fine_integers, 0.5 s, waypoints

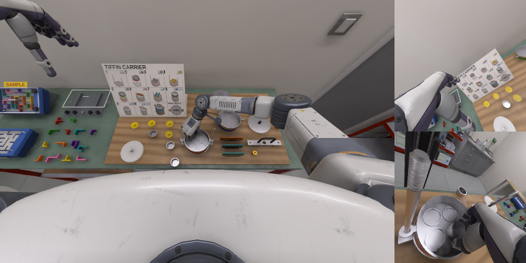R 421 29 50, 1 0 -100, -71 70 0, 23, tips 15 20 124, 15 71 125, 6 45 63, -10 43 56, -22 42 51. L 433 342 510, 0 0 -100, -100 -1 0, 96, tips 15 12 123, 21 -106 124, 4 -106 125, -13 -107 122, -28 -104 102. Base. Head 0 63. Camera 113 0 718, 45 0 -89, 0 -100 0
42083,2868,5013,-12060,28907,15,2286,1534,2030,12436,1543,7148,12540,613,4485,6279,-997,4294,5603,-2195,4166,5068,43343,34159,50979,-22300,22123,-40,9600,1502,1196,12309,2112,-10564,12424,402,-10618,12530,-1256,-10691,12154,-2816,-10436,10223,0,0,0,8,11007

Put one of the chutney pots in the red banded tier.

42043,2863,11603,-12079,29051,96,3917,1525,940,12446,1576,8339,12555,613,4317,7018,-985,4084,6033,-2149,3998,5528,43350,34156,50963,-22255,22177,-39,9600,1501,1196,12309,2112,-10564,12424,402,-10617,12530,-1257,-10692,12154,-2816,-10436,10223,2,-49,-1,17,11004
